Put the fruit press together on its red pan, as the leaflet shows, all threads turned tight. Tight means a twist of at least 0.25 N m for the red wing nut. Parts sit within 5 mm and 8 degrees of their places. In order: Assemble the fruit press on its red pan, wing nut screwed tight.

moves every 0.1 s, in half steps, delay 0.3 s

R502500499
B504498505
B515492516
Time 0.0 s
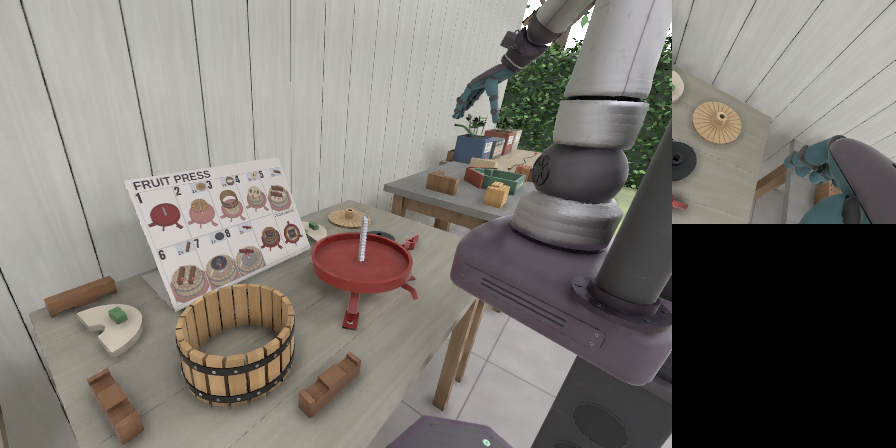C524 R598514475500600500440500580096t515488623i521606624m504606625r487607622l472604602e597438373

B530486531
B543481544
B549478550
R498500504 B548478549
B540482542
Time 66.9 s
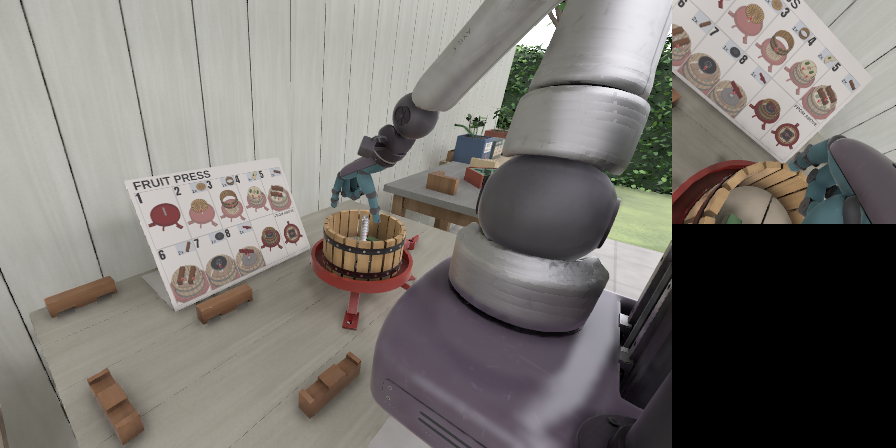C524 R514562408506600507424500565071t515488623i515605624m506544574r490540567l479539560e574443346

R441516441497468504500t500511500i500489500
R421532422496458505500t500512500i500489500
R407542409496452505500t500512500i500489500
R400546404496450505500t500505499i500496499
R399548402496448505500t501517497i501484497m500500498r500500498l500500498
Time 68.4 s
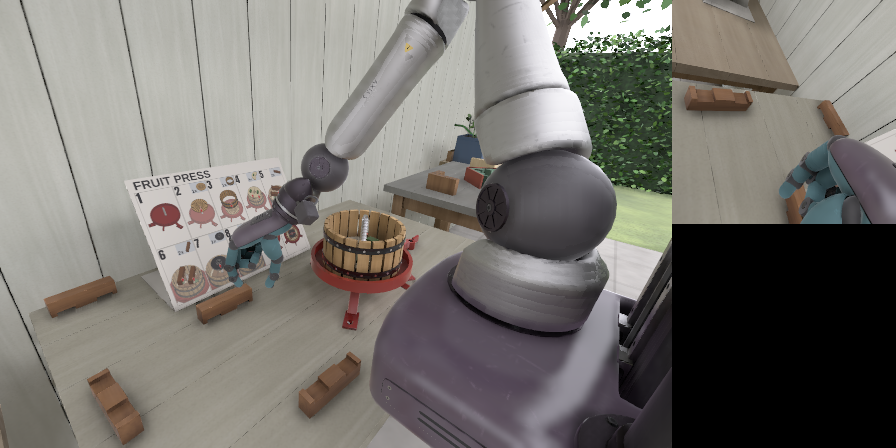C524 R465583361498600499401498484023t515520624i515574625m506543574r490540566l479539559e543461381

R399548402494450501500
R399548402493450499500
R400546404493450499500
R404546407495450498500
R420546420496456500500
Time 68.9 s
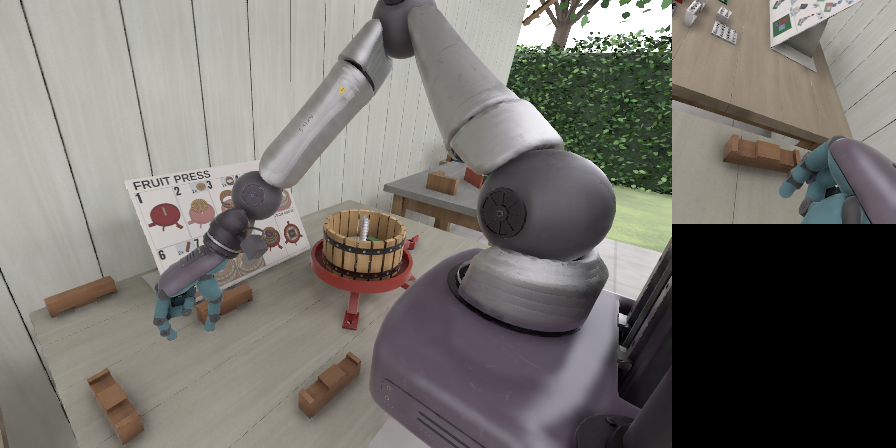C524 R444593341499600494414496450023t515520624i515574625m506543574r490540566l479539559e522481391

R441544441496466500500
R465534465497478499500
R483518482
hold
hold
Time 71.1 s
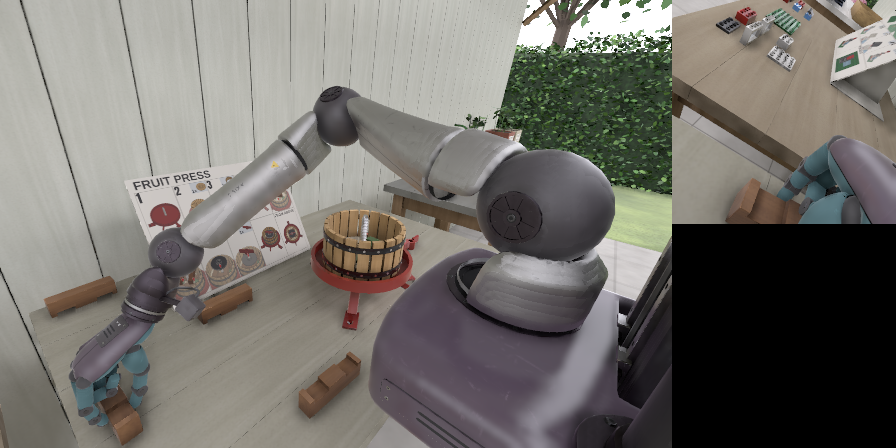C524 R428611326502600490433494426013t515528625i515567626m506543574r490540566l479539559e504512394

R503480501500498500500t504535484m500500497r500500497l501501497
R504458503500494500500t504537484i506465484m500500497r500500497
R513426511500486500500m500500497r500500497l500500498
R525400521500476500500i506465483m500500497r500500497l500500498
R549390540500468500500
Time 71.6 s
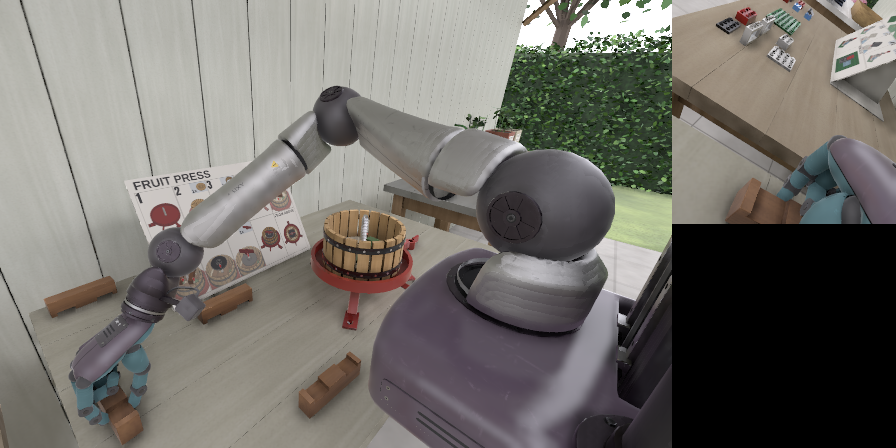C524 R428610326503600490433495426010t515529624i516566625m506544570r490540562l479540556e505511394

R567392557500462500500m500500497r500501497l500501498
R588406573500460500500
R598420583500458500500m500500497l500501498
R606434590500458500500m500501498r499501499
R610446593499458498500
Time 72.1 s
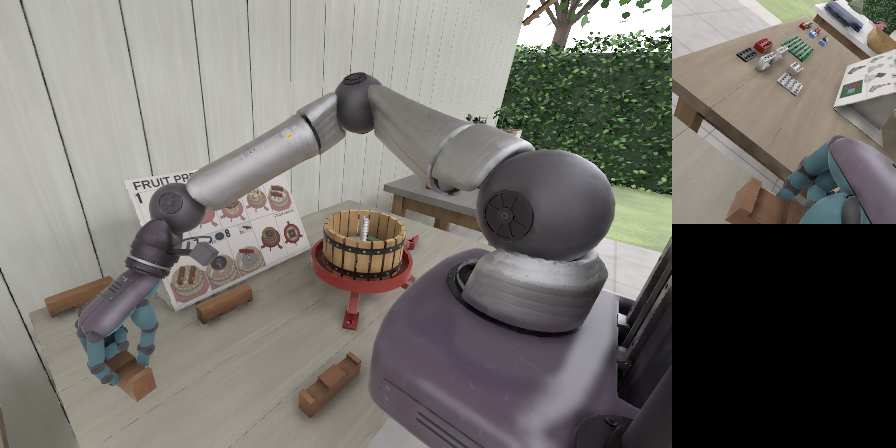C524 R434593331504600491446495416010t515529624i515566625m506544566r490540558l479540553e514506399

R612452594499458498500
R613454595499458498500t505536484r500502499l500501500
R613454595499458498500
R613454595499458498500
R611454595499458498500
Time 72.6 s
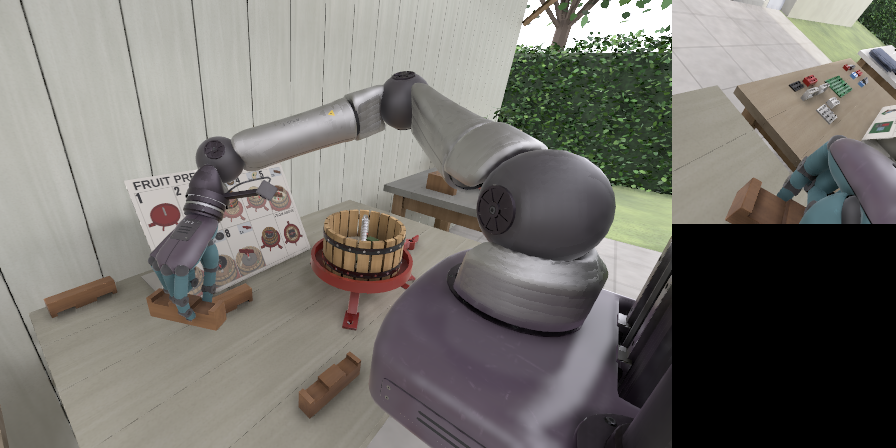C524 R456579350506600493474495403011t515529624i515566625m507545563r490542557l478541551e540504407

R611454595500458500500
R611454595502458499500e577486495
R613454595502458499500
R612452596501458497500
R612454596501458497500
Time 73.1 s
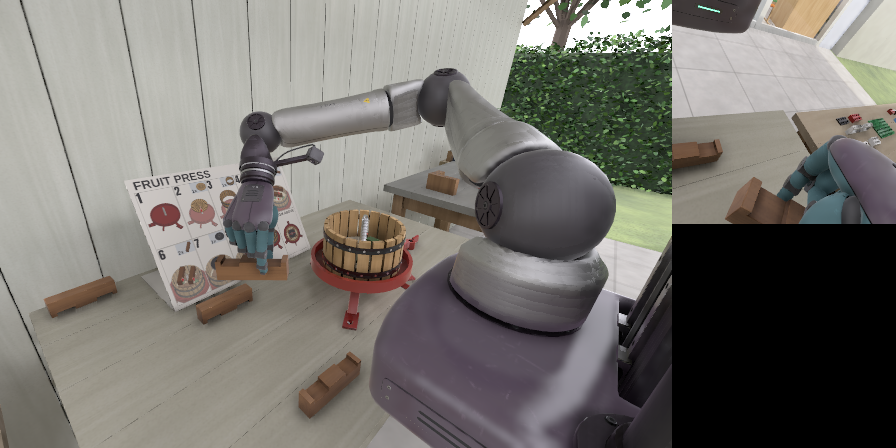C524 R476571368507600494500494400011t515529624i515566625m507545563r490543556l478542551e554502408

R611454595501458497500e565484485
R612454594501460497500e561482483
R612454594501460497500e553454471
R612456594501458497500e541422457
R613466595500458500500e527404449
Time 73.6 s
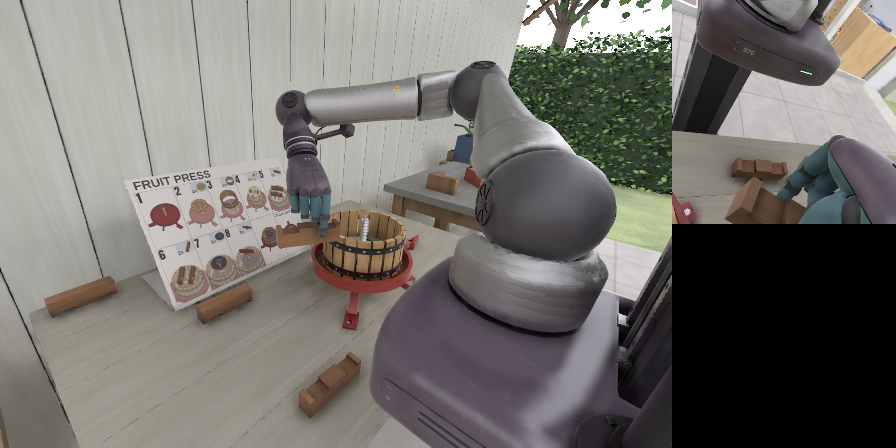C524 R501561389509600498532495405011t515529624i515566625m507545563r490543556l478542551e571498405

R611482595500458500500e516404446
R601516586502460499500e500420454
R587546571502462499500e485440467
R559562550502470499500e474460482
R535558527502476499500e468474492
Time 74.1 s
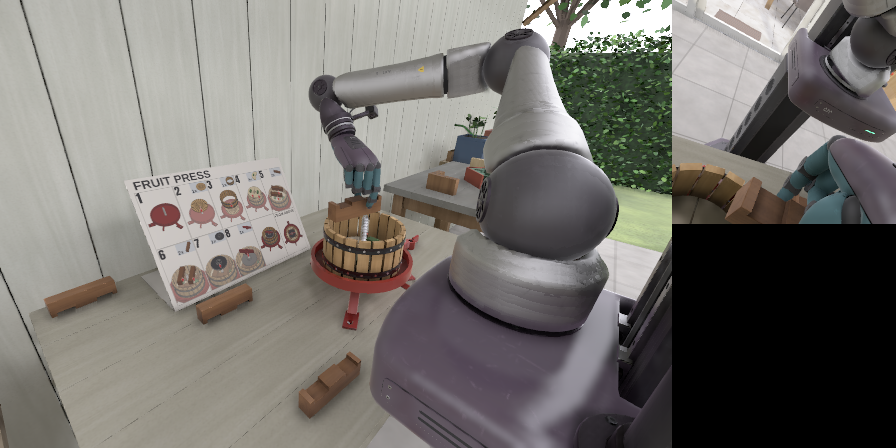C524 R521554407509600500555495416011t515529624i515566625m507545563r490543556l478542551e578485397

R516540512e476484497
hold
hold
hold
hold
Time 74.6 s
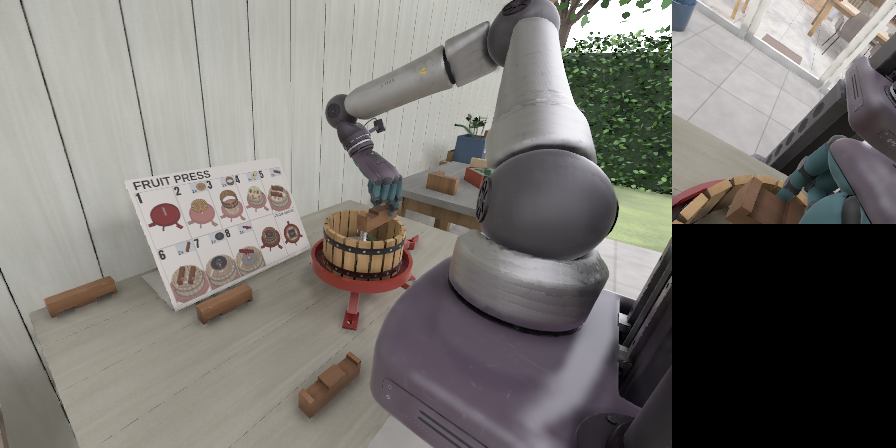C524 R532564417509600502571495429011t515529624i515566625m507545563r490543556l478542551e573476393

R500514496500498500500
R500534496
R500562496
R500580496
R502582495
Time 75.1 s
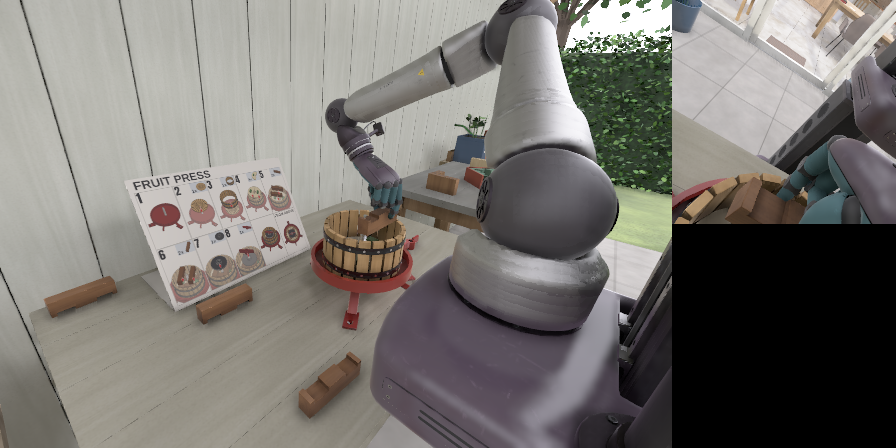C524 R532567417509600502571495430011t515529624i515566625m507545563r490543556l478542551e573477394

R503570496
R501556497
R501544497
R501528497
hold
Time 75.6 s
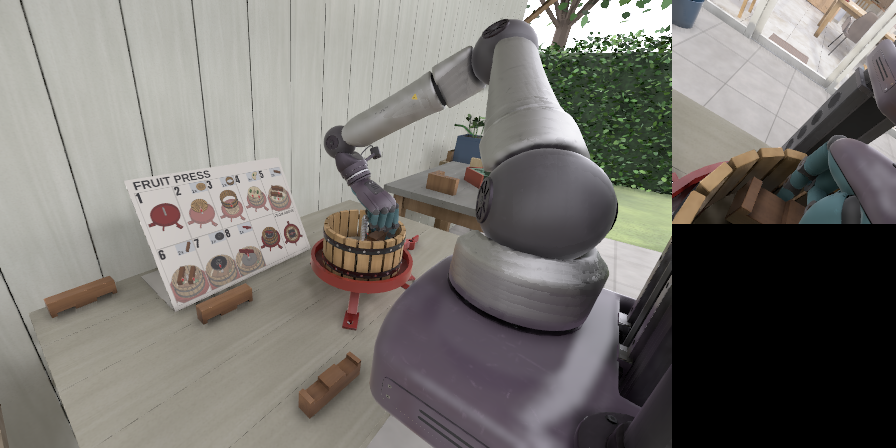C524 R533582417509600502571495430011t515529624i515566625m507545563r490543556l478542551e571485399

hold
hold
hold
R499500498t502519494i503481494
Rt501500500i500499500
Rt500498500i500502500
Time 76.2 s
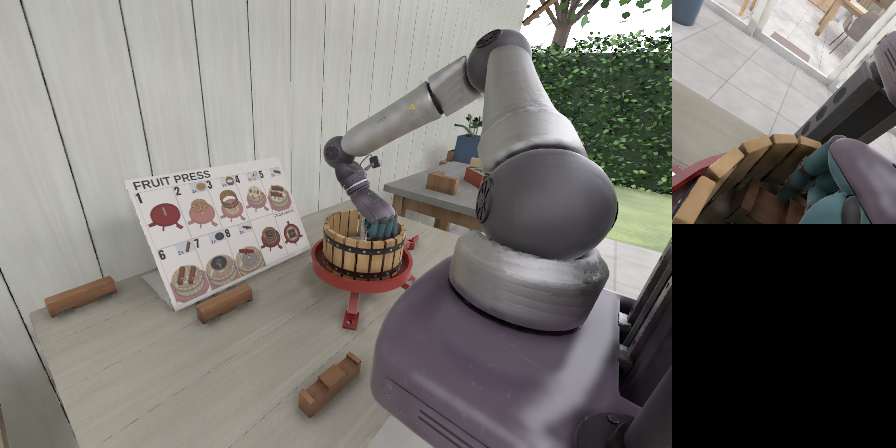C524 R533585417509600502571495430011t515529624i515566625m507545563r490543556l478542551e571487400

Rt500496500i500504500
Rt500494500i500505500m500499503r500499502l500499501
Ri500505500m500500506r500500504l501498505
Rt500497500i500501500m500499507r500499504l500499503
Rm500500506r500497504l501499505
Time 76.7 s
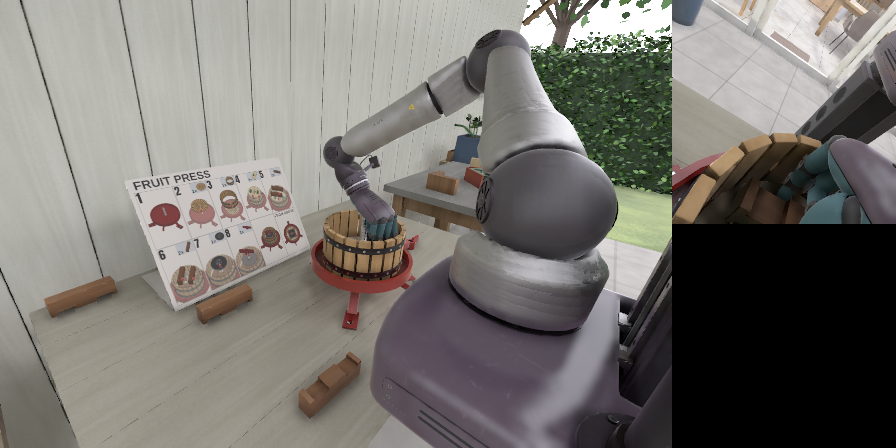C524 R532586417509600502571495430016t516526624i515569625m507545563r490543556l478542551e570487400

R501488497m500500505r500498504l501499504
R501472497r500499505
R502444499t500501500l500500502e511474483
R502416499l500500501
R499392494r500500501
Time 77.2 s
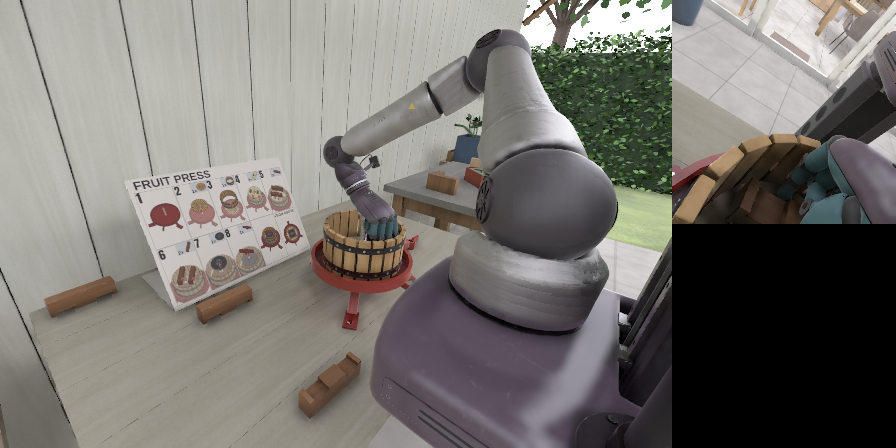C524 R532584417509600502571495430021t516522624i515572625m507544573r490540564l479539558e571486400

R496374484m500500501
R486382458502502499500
R472406424503502501500
R461450394503504501500e492450461
R454494377503504501500e486470478
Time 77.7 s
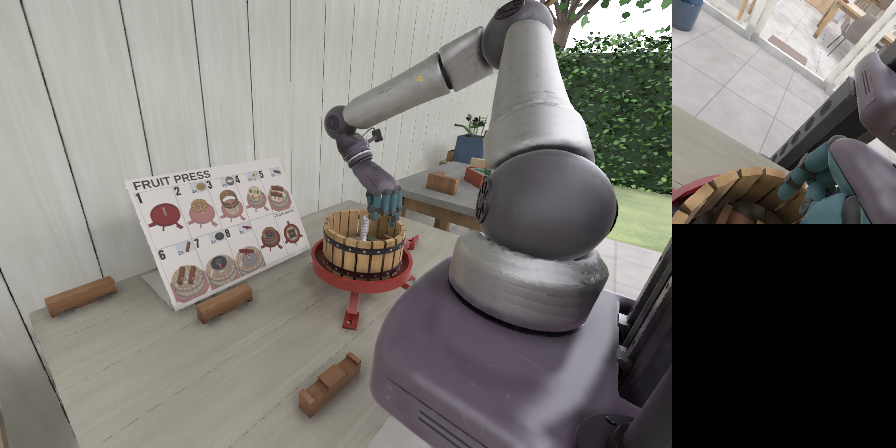C524 R532564415509600503571496430020t516523624i515571625m507544574r490540566l479539559e573475392

R454530373
R453552371503504501500
R454562373
R454566373503504501500
R454568373
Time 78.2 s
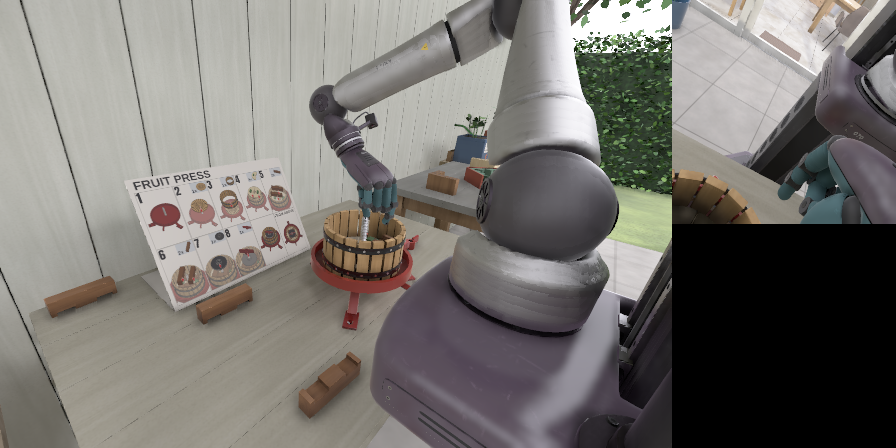C524 R523562392509599505570497429020t516523624i515571625m507544574r490540566l479539559e569468387

R454568373501504502500e429532532
R455568372501504502500e418538533
R456568374501504502500e407544530
R456572376503504501500e393548526
R457578380e382556521
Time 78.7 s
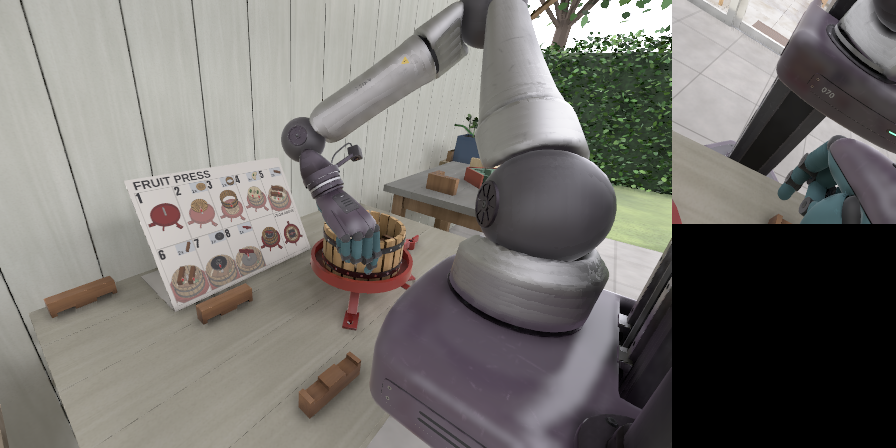C524 R513576367509599507568499427020t516523624i515571625m507544574r490540566l479539559e555472393

R460586389503502501500e377564517
R468594404501502502500
R476590427502502504500
R486578453
R494554476501502502500
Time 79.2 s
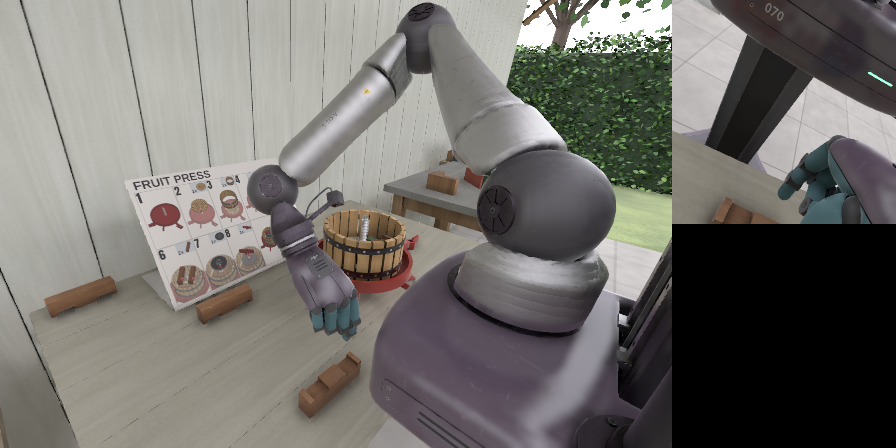C524 R504592344509599509567500426020t516523624i515571625m507544574r490540566l479539559e531484397

R499530489
hold
R502504499
hold
hold
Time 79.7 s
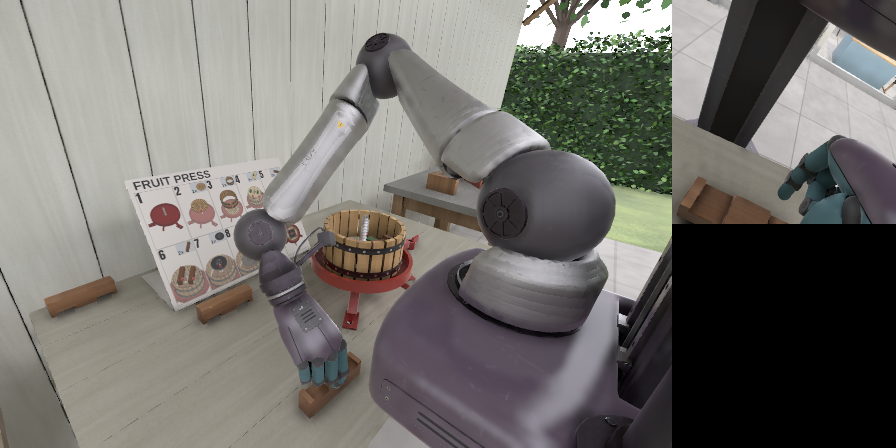C524 R502603338509599509566501425020t516523624i515571625m507544574r490540566l479539559e521492397

R501514502t499497500i499502500
R501528502
R502540504i500502500
R502542504499502503500
R501532502
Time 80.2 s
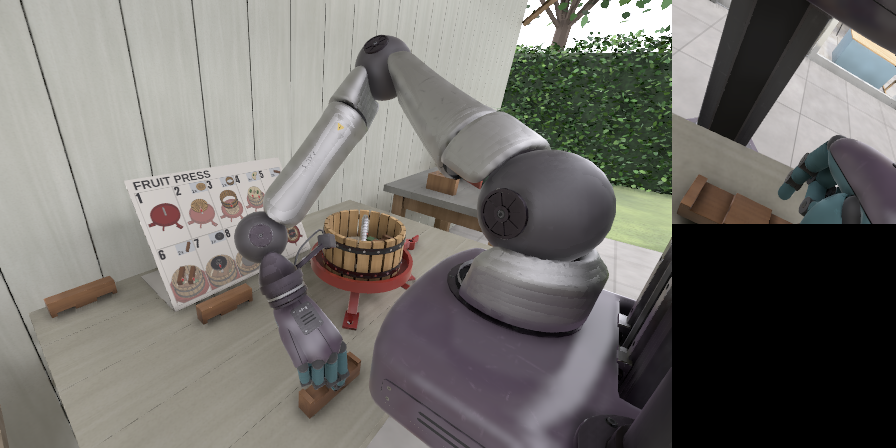C524 R502605338508599509566501425023t515521624i515573625m507544574r490540566l479539559e521493397

hold
hold
hold
hold
Rt500506500i500494500
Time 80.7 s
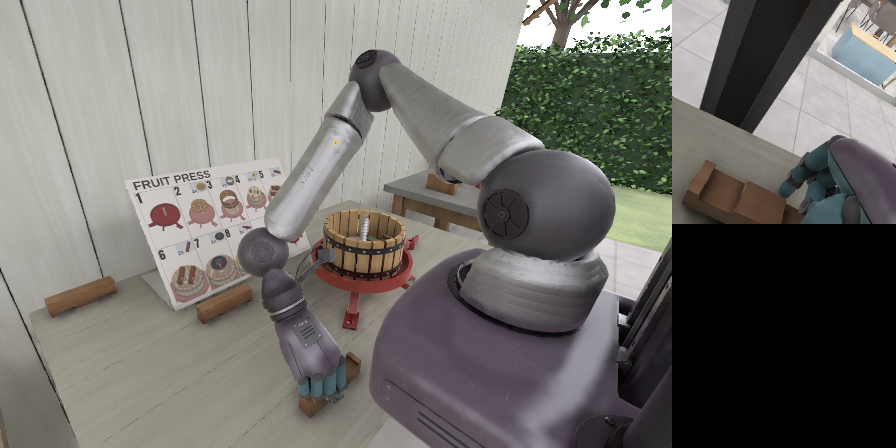C524 R502611338508599509565502424024t515520624i515574625m507544574r490540566l479539559e519498398

Rt500512500i500488500
Rt500512500i500488500
Rt500502500i500498500
Rt501513496i502486495m500500498r500500499l500500499
Rt503527489i505472488m500500497r500500497l500500497
R503496501t505537483i507465482m500500497l501500497
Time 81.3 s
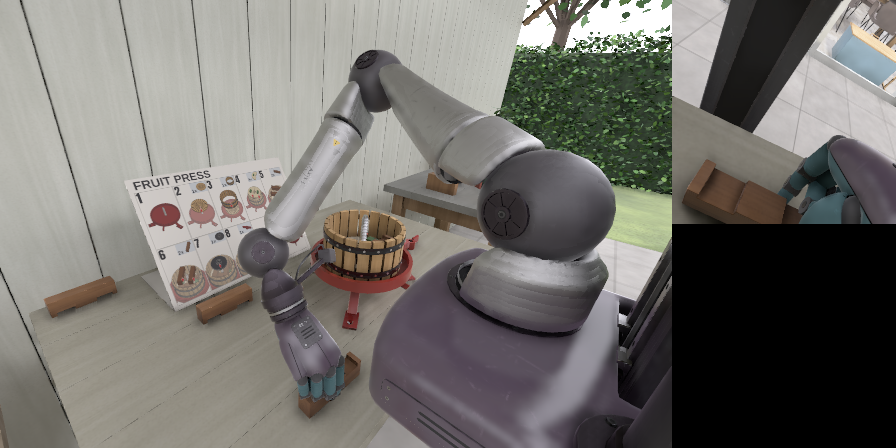C524 R502611338508599509565502424013t515527625i515566626m507544574r490540566l479539559e519498398

R503480501i506466483m500500497r500500497
R503458501t505536484i506464482m500500497r500500497l501501498
R502424499500498500500m500500497l501501498
R502392499m500500497r500500497l500500498
R503368501t504537483m500500497l500500498
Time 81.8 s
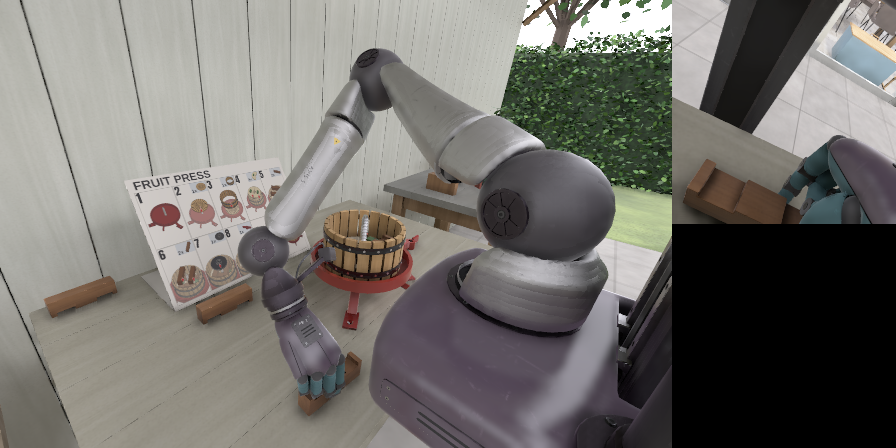C524 R502609338507599509565502424011t515529624i515565625m507544570r490540562l479540556e520496398

R504356507500498500500m500500497r500501497l500500498
R506356524
R510360544501496497500m500500497r500501498l500501498
R513374570e604436473
R515390594e601452477
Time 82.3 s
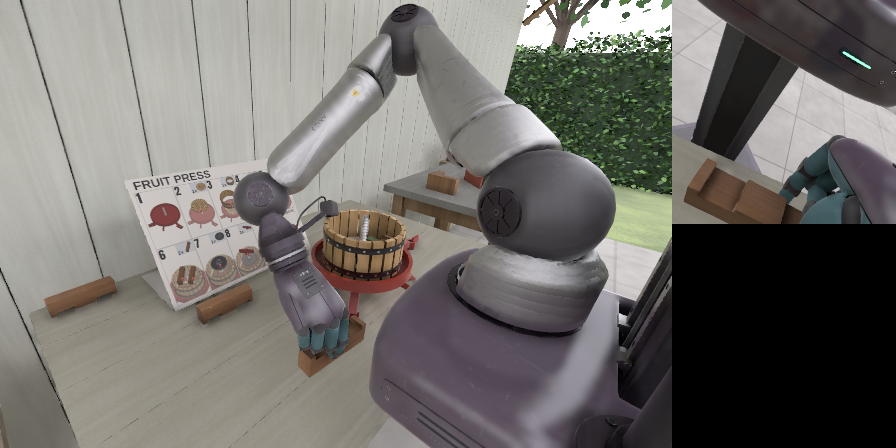C524 R502584340507599509566502425011t515529624i515565625m507544565r490541558l479540553e533478394

R517412616500498500500m500501499r499501499
R519430631500498500500
R520446642
R522456645502498499500
R523460647502498499500
